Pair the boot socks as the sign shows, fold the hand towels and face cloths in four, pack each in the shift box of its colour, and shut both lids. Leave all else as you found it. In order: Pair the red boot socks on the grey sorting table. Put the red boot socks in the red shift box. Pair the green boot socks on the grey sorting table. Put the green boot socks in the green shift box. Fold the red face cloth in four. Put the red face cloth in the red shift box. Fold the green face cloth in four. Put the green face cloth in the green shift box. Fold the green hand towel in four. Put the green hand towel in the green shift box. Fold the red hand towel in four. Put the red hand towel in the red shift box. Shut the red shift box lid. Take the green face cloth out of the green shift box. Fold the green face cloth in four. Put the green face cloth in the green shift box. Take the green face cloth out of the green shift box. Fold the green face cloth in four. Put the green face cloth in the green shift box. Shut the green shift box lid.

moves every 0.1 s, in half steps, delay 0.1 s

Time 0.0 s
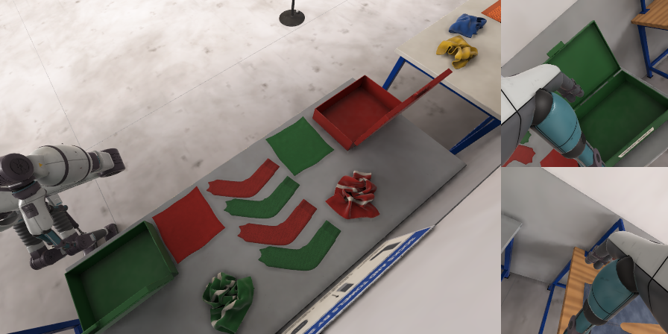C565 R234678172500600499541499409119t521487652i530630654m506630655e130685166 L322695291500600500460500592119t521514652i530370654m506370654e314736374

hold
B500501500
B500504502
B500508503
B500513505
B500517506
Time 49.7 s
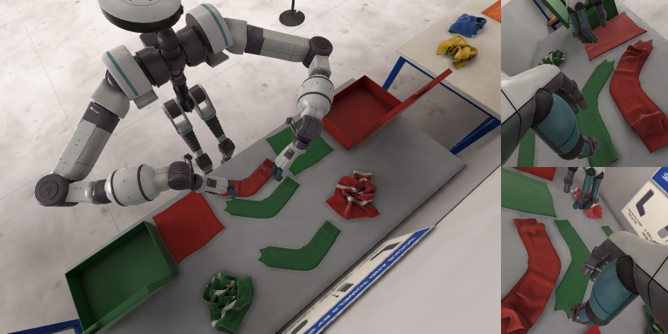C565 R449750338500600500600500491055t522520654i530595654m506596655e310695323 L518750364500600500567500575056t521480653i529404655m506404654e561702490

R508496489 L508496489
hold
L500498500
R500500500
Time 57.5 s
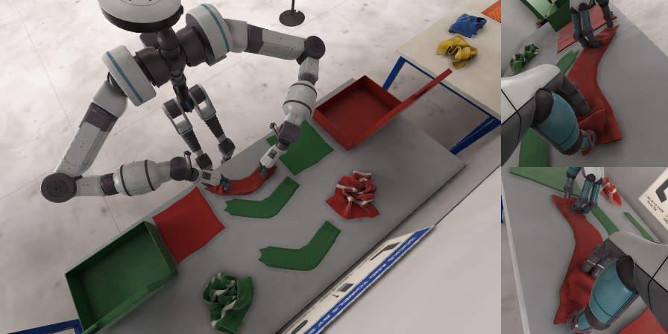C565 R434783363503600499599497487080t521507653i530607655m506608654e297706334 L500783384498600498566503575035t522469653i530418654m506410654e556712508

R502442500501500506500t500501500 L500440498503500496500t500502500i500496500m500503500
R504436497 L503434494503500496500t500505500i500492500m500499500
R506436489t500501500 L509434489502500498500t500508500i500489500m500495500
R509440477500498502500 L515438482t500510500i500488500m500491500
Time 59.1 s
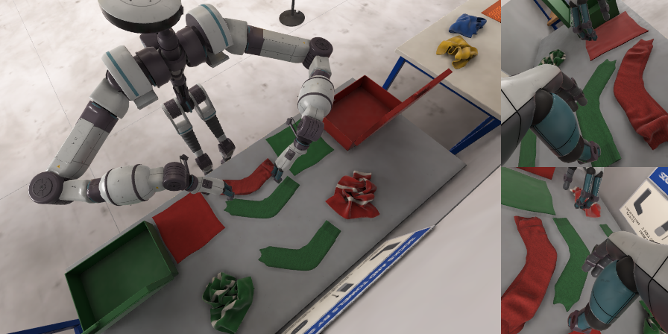C565 R443750339500600499600500490079t521508653i530607655m506608654e304692326 L517750365500600500567500575072t522488653i530396654m506396654e561702492

R494506511t500502500m500499500 L502500502t500498500i500501500m500501500
R489512523t500505500i500496500m500496500 L505500505t500494500i500505500m500504500
R483520536500498498500t500509500i500492500m500492500 L509498509t500491500i500508500m500508500
R482524544t500506500i500490500m500490500 L512496514t500489500i500511500m500510500
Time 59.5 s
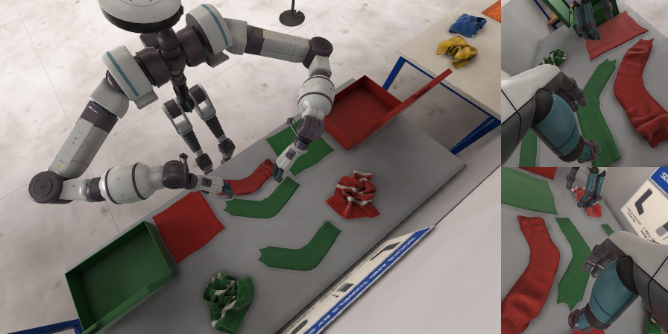C565 R441752343500600499600500491071t521512653i530604655m506604654e302693327 L518750366500600500567500575064t522484653i530400654m506399654e561702493

R482528546t500505500i500495500m500495500 L514496518t500501500i500501500m500502500
R482532544500496500500t500504500i500496500m500495500 L515496520t500493500i500505500m500502500
R481536540 L517496522t500501500i500501500m500501500
R481540538t500499500i500499500m499500500 L519498525t500496500i500504500m500505500
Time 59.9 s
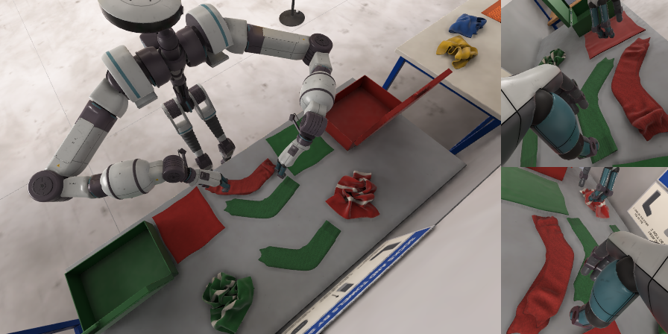C565 R437759353501600499600499493058t522518653i530597655m506596654e299696330 L522749370500600500566500575052t522477653i530406654m506404654e561701498

R483542536502498498500t500506500i500495500m500498500e489508511 L521498527t500497500i500503500m500505500e502484531
R485544534502496498500t500501500i500499500m500499500e491508509 L520498529t500490499i500506500m500502500
R486546530500496498500t500503500i500498500 L524498531t499500500i500500501
R488550527t500499500i500502500m500501500 L522502535t500498500i500501500m500501500
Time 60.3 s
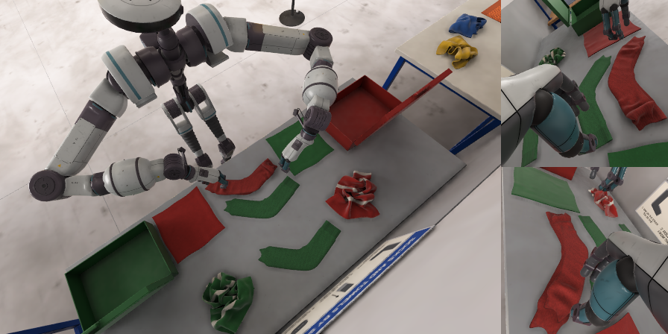C565 R434768360502600500600498495054t522520653i530595655m506595654e296698332 L526749377500600500566500575042t522472653i530410654m506408654e561698505

R491552523i500501500m500501500 L525500540t500503500i500499500
R493552519 L523500541t500501500
R494550513 L521500539
R495544509 L518500535
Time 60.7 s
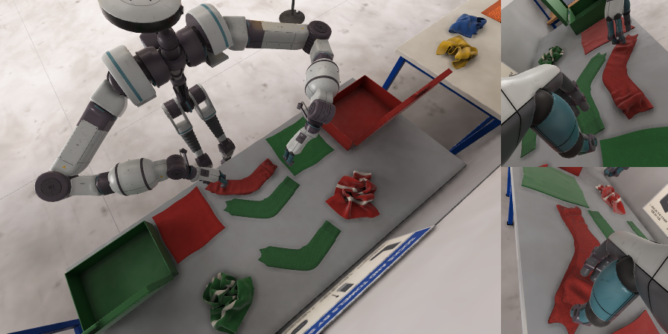C565 R432779364502600500600498495055t522520653i530595655m506596654e296703334 L531749385500600500566500575045t521474653i530410654m506409654e560695514

R497532506500498498500 L514500528
R497522504 L510500519
R500512502 L505500509
hold
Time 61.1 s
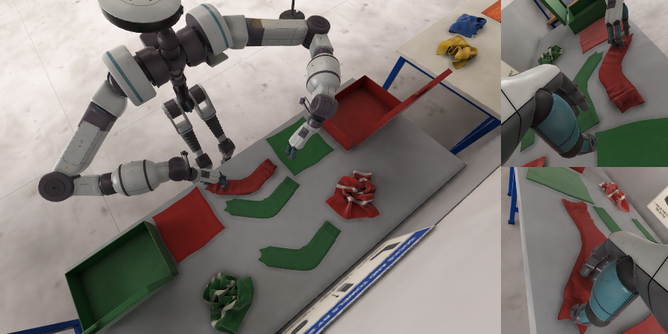C565 R432784365503600500600497496055t522520653i530595655m506596654e296706335 L533748390500600500566500575045t521475653i530410654m506409654e560694518

hold
hold
hold
R500502500
R500504500
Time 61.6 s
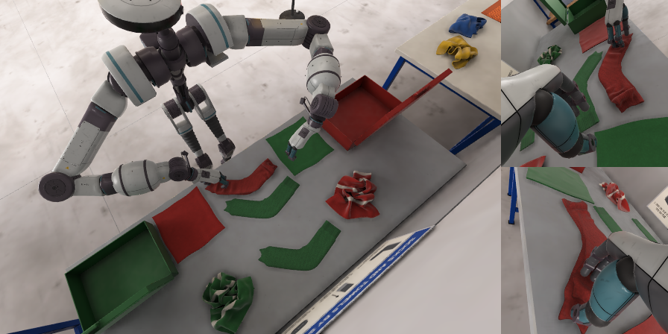C565 R432784365503600500600497496055t522520653i530595655m506596654e296706335 L533748390500600500566500575045t521475653i530410654m506409654e560694518

R500506500
hold
R500504500
R500506500
Rt500501500
Ri500501500
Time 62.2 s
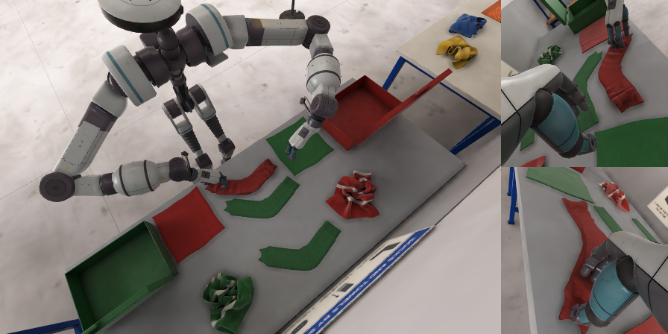C565 R432785365503600500600497496055t521520653i530595655m506596654e296706335 L533748390500600500566500575045t521475653i530410654m506409654e560694518

hold
L500500500
hold
Rm500500501
Rt500502500i500499500m500499501
R502504498t500505500i500495500m500496500
R504504499m500495500
R506504499t500505500i500495500m500495500
R506504499t500504500i500495500m500495500
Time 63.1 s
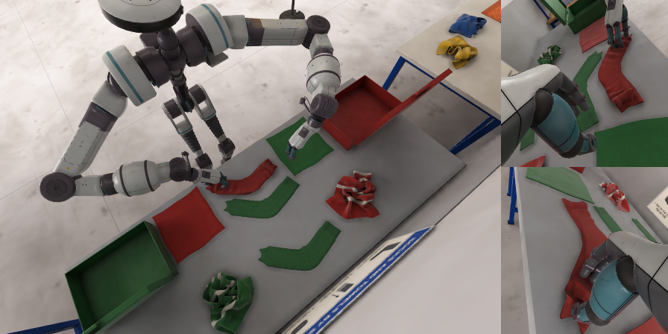C565 R433785365503600500600497496047t521524653i530591655m506591654e297707335 L533748390500600500566500575045t521475653i530410654m506409654e560694518

R506504499t500504500i500495500m500495500
R506504499t500504500i500495500m500495500
R506504499t500504500i500495500m500495500
R506504499t500504500i500495500m500496500
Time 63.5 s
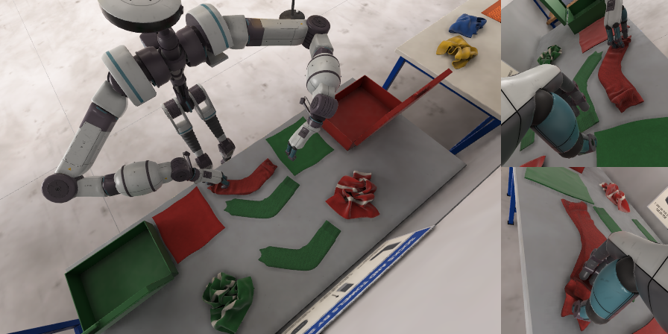C565 R435785365503600500600497496038t522527653i530585655m506586654e298708334 L533748390500600500566500575045t521475653i530410654m506409654e560694518

R506504499t500504500i500495500m500496500
R506504499t500504500i500495500m500496500
R506504499t500505500i500495500m500496500
R506506499t500505500i500495500m500496501
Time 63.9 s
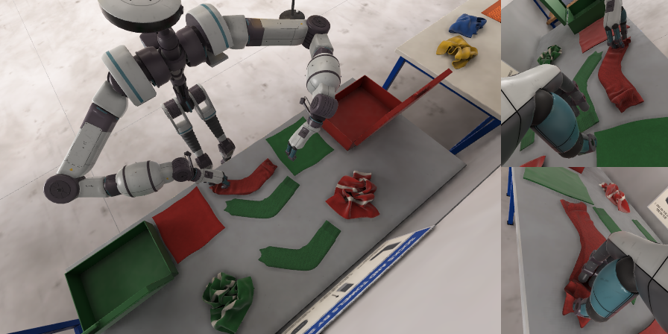C565 R436785365503600500600497496028t522531653i530580655m506580654e299709334 L533748390500600500566500575045t521475653i530410654m506409654e560694518

R504504499t500505500i500495500m500496501
R504504499t500505500i500495500m500496501
R506506499t500505500i500495500m500495500
R506506499t500505500i500494500m500495500
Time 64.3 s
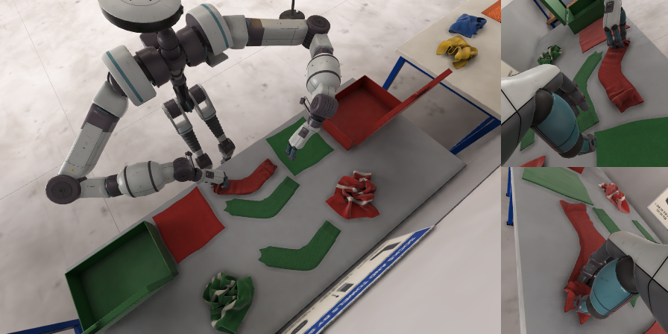C565 R438785365503600500600497496017t522537653i530574655m506575654e301709333 L533748390500600500566500575045t521475653i530410654m506409654e560694518

R506506499t500505500i500495500m500495500
Rt500505500i500494500m500495500
R502504500t500506500i500494500m500495500
Rt500506500i500494500m500495500
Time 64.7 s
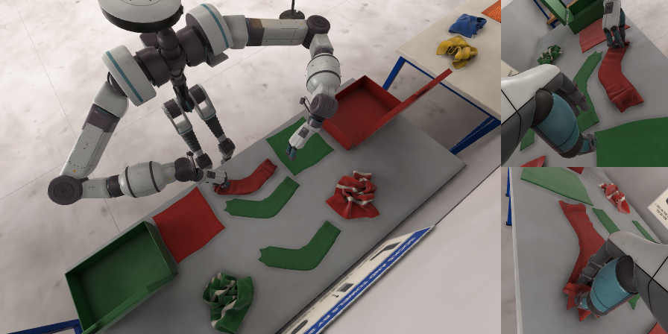C565 R439785365503600500600497496005t522542654i530567655m506568654e302710333 L533748390500600500566500575045t521475653i530410654m506409654e560694518

R500506500t500507499i500493499m500495500
Rt500508499i500494499m500495500
R498506500t500504499i500497499m500494500
Rt500510498i500493498m500497499
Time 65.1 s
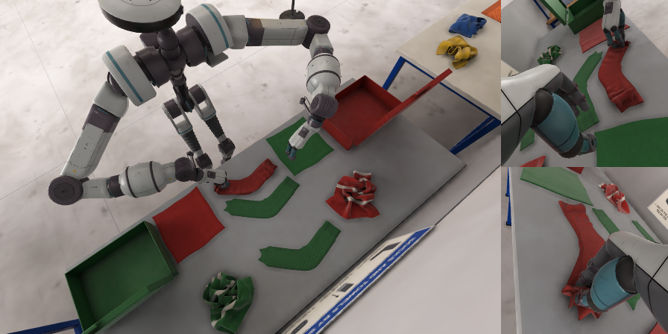C565 R439785365503600500600497496001t522543655i530564655m506565655e302710333 L533748390500600500566500575045t521475653i530410654m506409654e560694518

Rt502523492i499485494m501493496
Rt503535486i498478490m501490494
Rt504537484i498476489m501489494
hold
Rt503536485
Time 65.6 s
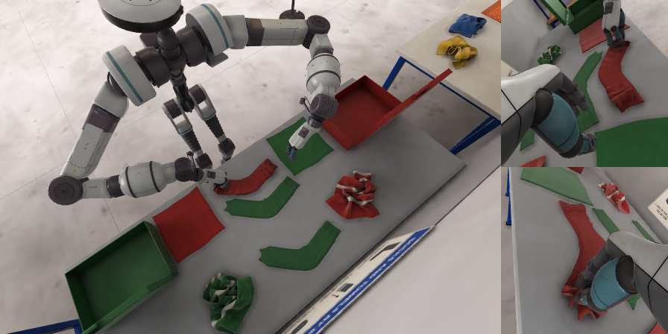C565 R439785365503600500600497496000t522544654i530564655m506564654e302710333 L533748390500600500566500575045t521475653i530410654m506409654e560694518

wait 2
R502498500499500504500
R504490499499500508500
R510482499501500510500
R516474500502500512500
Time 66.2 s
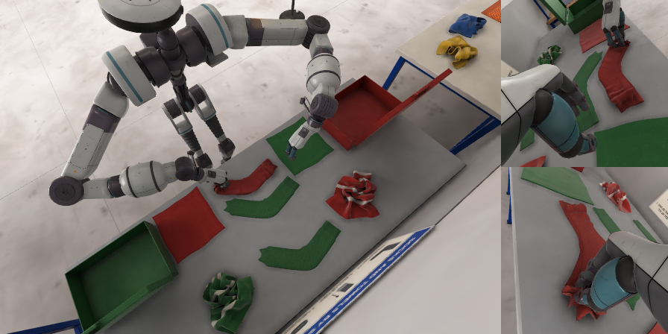C565 R439783364499600500600501496000t522545654i530564655m506564654e305710331 L533748390500600500566500575045t521475653i530410654m506409654e560694518

R522470499500500514500
R524470499500498514500
R526472499500498512500
R529476498500500512500
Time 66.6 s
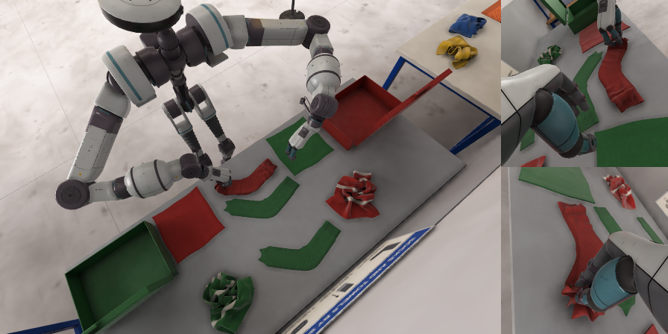C565 R443777364490600500599510496000t522545654i530564655m506563654e315711326 L533748390500600500566500575045t521475653i530410654m506409654e560694518

R530478500500500514500
R530480500502498514500
R533484498500498512500
R534486498500498512500
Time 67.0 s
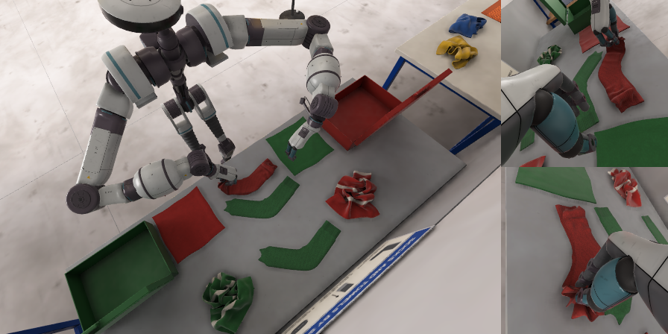C565 R449773364481598501598519497000t522545654i530564655m506563654e328712322 L533748390500600500566500575045t521475653i530410654m506409654e560694518

R536490499500500514500e569498481
R536492499500500514500
R538496499500498512500
R538500499500498512500
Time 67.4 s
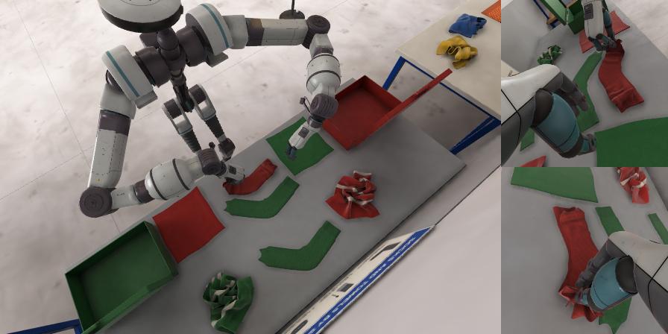C565 R456770364471596501596529498000t522545654i530564655m506563654e342712319 L533748390500600500566500575045t521475653i530410654m506409654e560694518

R536502499500498514500
R536504499500498514500
R536510499500500514500
R534514498500500514500
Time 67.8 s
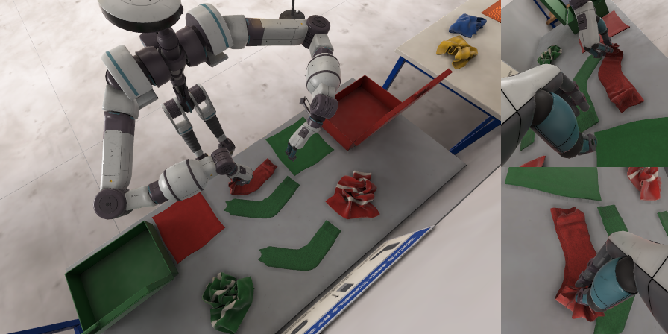C565 R464771364462592501592538499000t522545654i530564655m506563654e356713318 L533748390500600500566500575045t521475653i530410654m506409654e560694518

R533518498500498512500
R531520498500498512500
R526524499500500514500
R524526499498498514500
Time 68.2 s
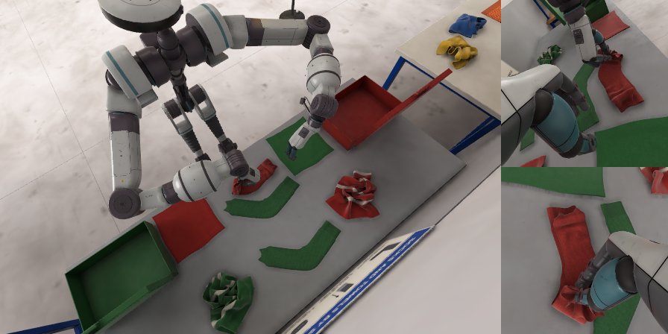C565 R471776363451587501587549500000t522545654i530564655m506563654e368714318 L533748390500600500566500575045t521475653i530410654m506409654e560694518

R520528501498498514500
R516524500500500512500
R510520499501500508500e528500502
R506514501499498506500
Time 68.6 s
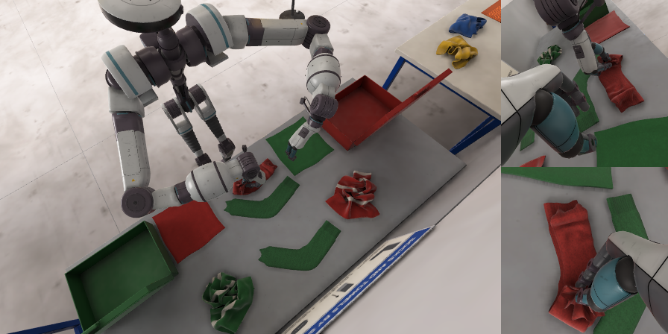C565 R474780363444583501583556500000t522545654i530564655m506563654e377716320 L533748390500600500566500575045t521475653i530410654m506409654e560694518

R502508500
hold
hold
hold
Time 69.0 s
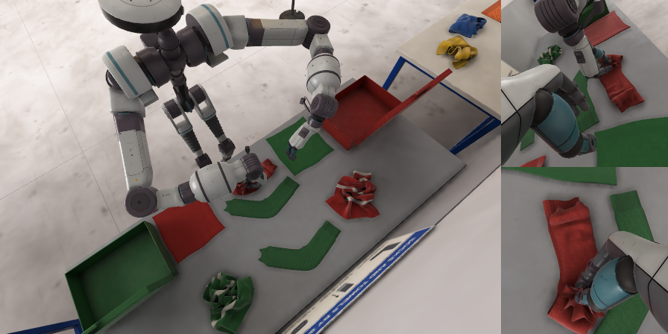C565 R474782363442582500582558501000t522545654i530564655m506562654e378716320 L533748390500600500566500575045t521475653i530410654m506409654e560694518

hold
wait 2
R498498500t503535486m500492496
R494496499t502523491i499488495m500500498
R494494499t500502497i500507499m500513500
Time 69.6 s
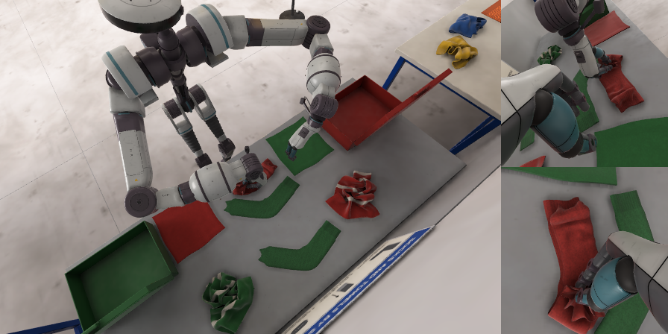C565 R474781363442582500582558501000t522545654i530564655m505563653e378715320 L533748390500600500566500575045t521475653i530410654m506409654e560694518

R494496499t500488499i500519499m500520501
R494496501t500484500i499520499m500520501
R494496501t500484501i499518499
R494496499t500494500i500506500m500504500
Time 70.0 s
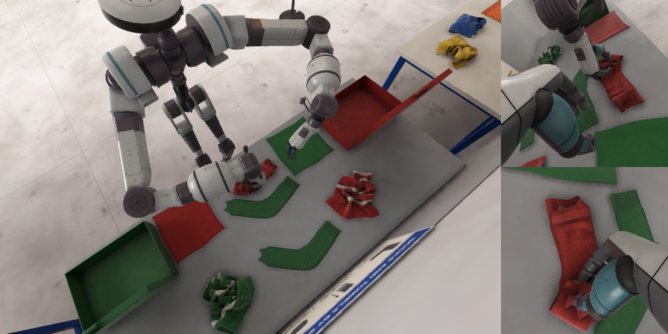C565 R472780363442582500582558501032t521532653i529584654m506585654e376715319 L533748390500600500566500575045t521475653i530410654m506409654e560694518

R494496499
R494496501t500501500
R496494501i500499500
R500490500
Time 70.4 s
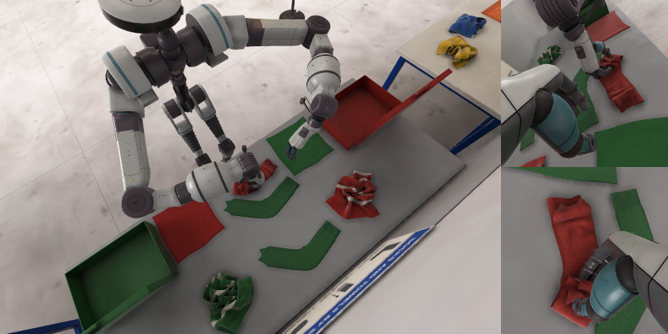C565 R471779363442582500582558501033t521531653i530585654m506585654e375715319 L533748390500600500566500575045t521475653i530410654m506409654e560694518

R506484499
R510476499
R512470502
R514464500
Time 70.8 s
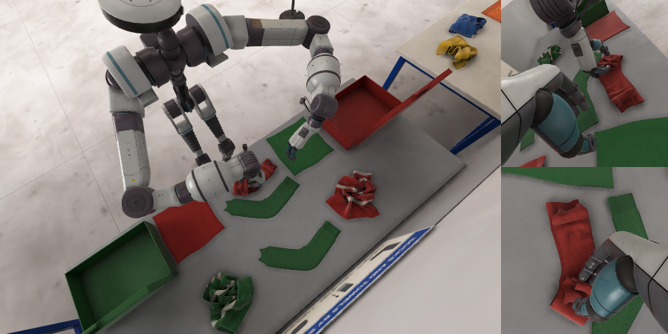C565 R473775363442582500582558501033t521531653i530585654m506585654e377713318 L533748390500600500566500575045t521475653i530410654m506409654e560694518

R516464500
R510476499
hold
hold
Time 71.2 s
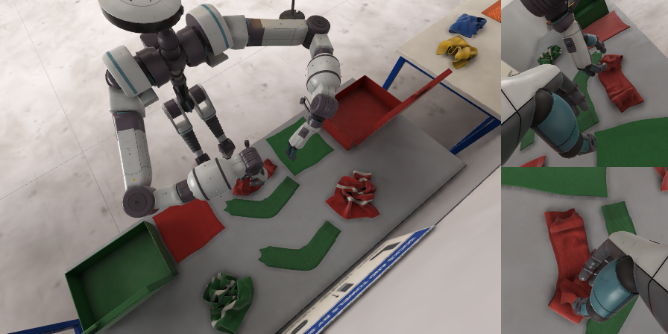C565 R475770363442582500582558501033t521531653i530585654m506585654e379711318 L533748390500600500566500575045t521475653i530410654m506409654e560694518

L500500500
R500498500 L498500500
R501488496499502494500 L490502499
R499476490500502486500 L480506497
R494464483501504478500 L470508496
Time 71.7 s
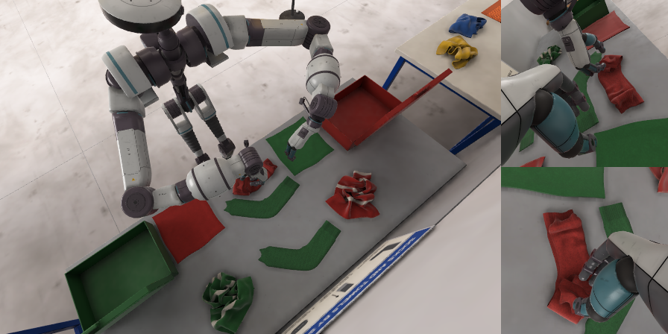C565 R475767362446584500584554500033t521531653i530585654m506585654e376710317 L531749389500600500566500575045t521475653i530410654m506409654e560694518

R489458476499504474500 L465508493
R482456469499502474500e423480490 L467510494e501502490
R474462464499502474500 L471514494e501502490
R467466457501500478500 L476514495500502500500
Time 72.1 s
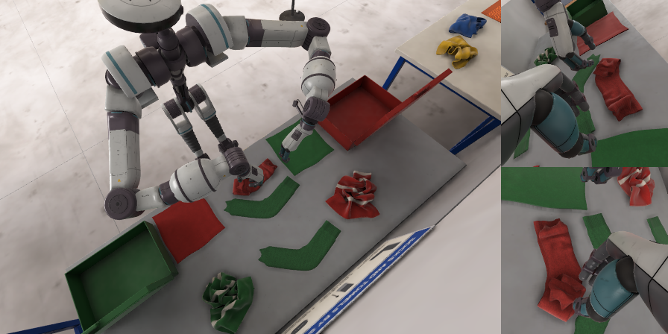C565 R473758356464593500593536498033t521531653i530585654m506585654e361707315 L524751388500600500566500575045t521475653i530410654m506409654e560695516

R458472454500498482500 L480516497
R452472449500496484500 L486510496500502500500
R448480449500496484500 L486514498
R448486451500498486500e408478512 L490514499500502500500
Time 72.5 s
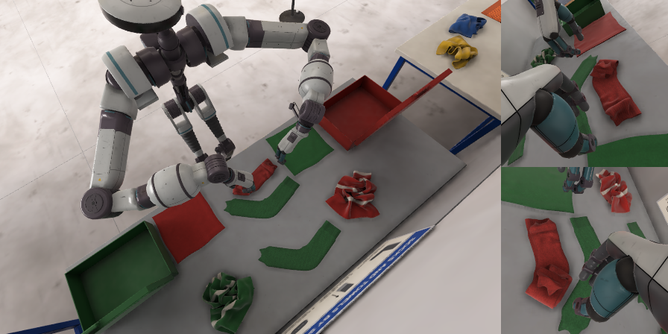C565 R464753346477597500597523500033t521531653i530585654m506585654e340704316 L521754387500600500567500574045t521475653i530410654m506409654e560697514

R448488451502498488500 L492510499
R451490455501498490500 L496508499500502500500
R457496462499498492500 L496510499
R467498472 L500506500500502500500
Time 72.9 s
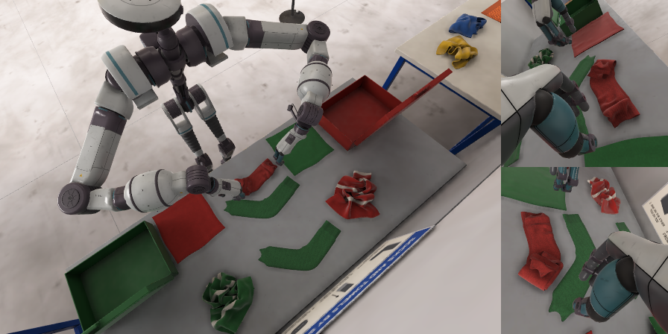C565 R454751336484599500599516502033t521531653i530585654m506585654e323700319 L519756387500600500568500573045t521475653i530410654m506409654e560698514

R478500481501500496500 L500504500
R491500489
R497500496 L500502500
hold
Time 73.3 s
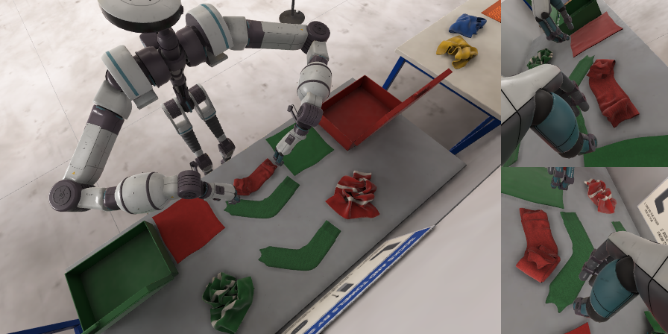C565 R451751333486599500599514502033t521531653i530585654m506585654e319699320 L520757387500600500569500573045t521475653i530410654m506409654e560698514

hold
R495498493500498500500t500497500i500502500m500503500 L492510501t500499500i500501500m500501500
R488498484500496498500t500496500i500503500m500504500 L480520501m499500500
R479496473500496498500 L469530504498500502500t501492499i500505499m500502499
R474496466501494496500 L463536505t500499500i500501500m500501500
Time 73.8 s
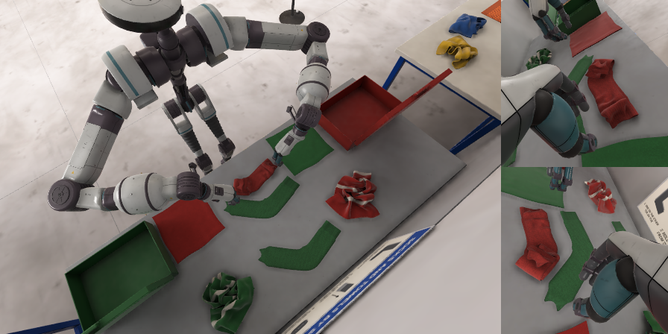C565 R449751331487599500599513504038t521529653i530587654m506588654e316698321 L517760387500600500569500573043t521474653i530410654m506410654e559700514

R471496460501492496500i500501500 L463542505t500499500
R469498458501492496500 L463544503t500491498i500506499m500504499
R470498456501494496500e468480510 L467546504498500502500t500501500i500500501m500500501
R468498453501492496500 L471548504t500498500i500502500m500501500
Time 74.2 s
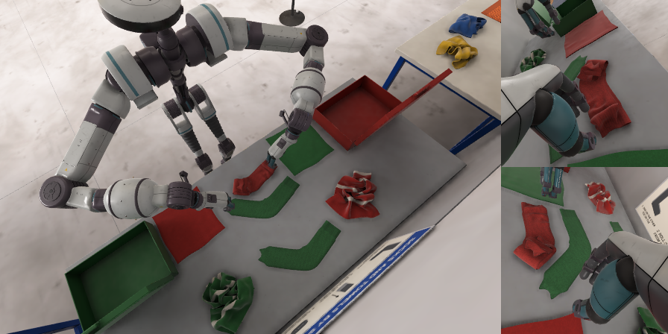C565 R443750322490599499599510509040t521528653i530588654m506588654e309695324 L509769388499600499569501573033t522467652i530415654m506413654e558704513

R468498451501490494500 L475548503t500505502i500497501m500500501
R468498453501490490500 L480544501t500502501i500499500
R470500456501492490500 L486540500498500500500e496512497
R475500462501492492500 L488534500e496508497
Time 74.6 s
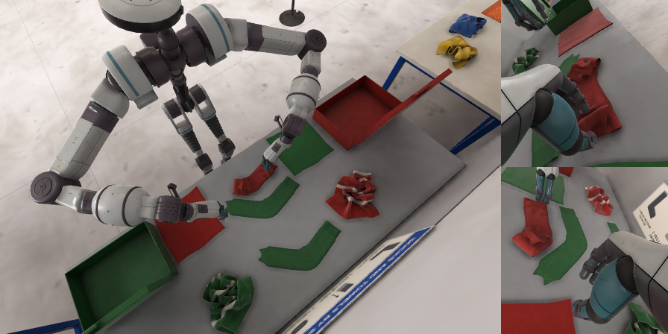C565 R437749312496600499599504516040t521528653i530588654m506588654e302692327 L504779389499600499569502573038t522471653i530413655m506413655e557709513

R482500471501494494500 L492526501
R488502480501496496500 L496520501500500502500
R493502489
hold
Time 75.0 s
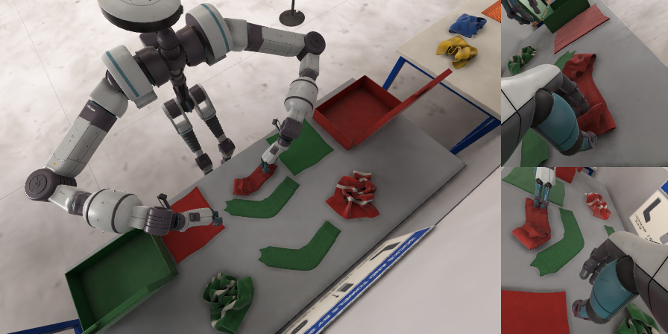C565 R433750306500600500598500520040t521528653i530588654m506588654e300692328 L502784389498600498569503573038t522471653i530413655m506413655e556710512

hold
hold
L500502500
hold
L500504500
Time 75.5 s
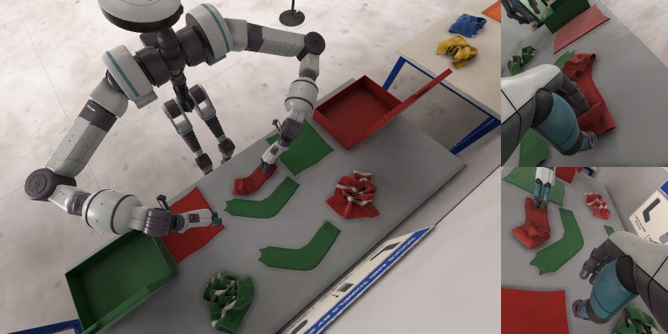C565 R433749306500600500598500520040t521528653i530588654m506588654e300692328 L502784389498600498569503573038t522471653i530413655m506413655e556710512

L500506500
L500506500
L500506500
L500506500
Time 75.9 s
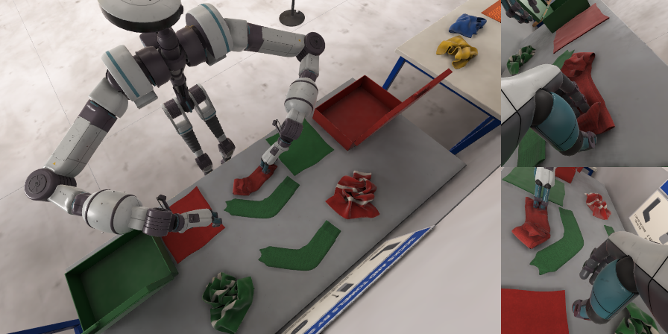C565 R433749306500600500598500520040t521528653i530588654m506588654e300692328 L502785389498600498569503573037t522471653i530413655m506413655e556711512

hold
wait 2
L500504500t500496500i500503500m500503500
L498504498t500494500i500505500m500505500
L497504496
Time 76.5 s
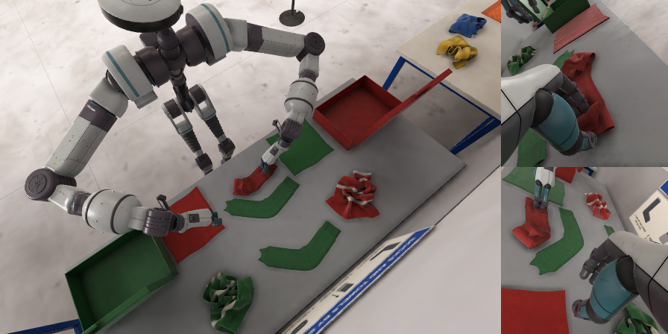C565 R433750306500600500598500520040t521528653i530588654m506588654e300692328 L502785389498600498569503572035t522469653i530414655m506414654e556711512

Lt500495500i500505500m500505500
L498504498t500496500i500505500m500505500
L498506498t500496500i500505500m500505500
L498506498t500496500i500505500m500505500
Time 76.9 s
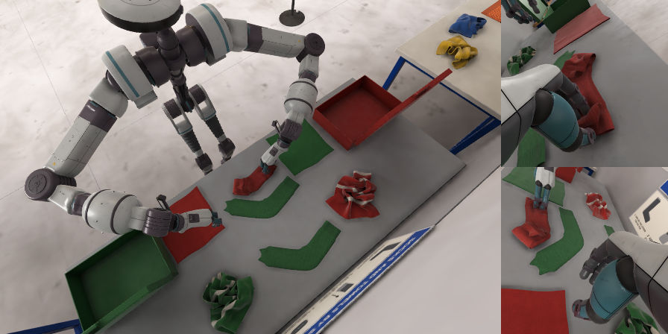C565 R433750306500600500598500520040t521528653i530588654m506588654e300692328 L501785388498600497569504572023t522463653i530420655m506420654e556711511

L498506498t500495500i500505500m500505500
L498506498t499495500i500506500m500505500
L498506498t499495500i500506500m500505500
Lt500495500i500506500m500505500
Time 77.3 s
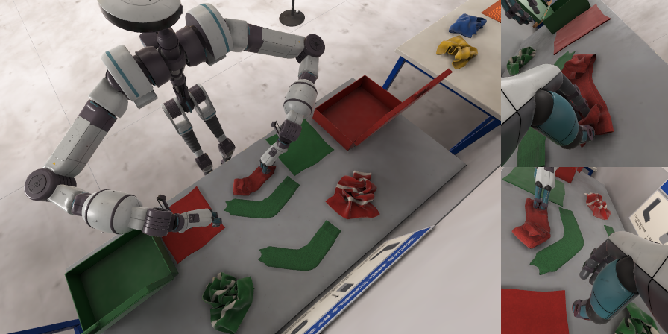C565 R433750306500600500598500520040t521528653i530588654m506588654e300692328 L500785387497600497569504572013t521458654i530425655m506426654e556712510

L498506500t500494500i500507500m500505500
L498506498t500494500i500507500m500505500
L498506498t500494499i500508499m500505500
Lt500493499i500503499m500505500
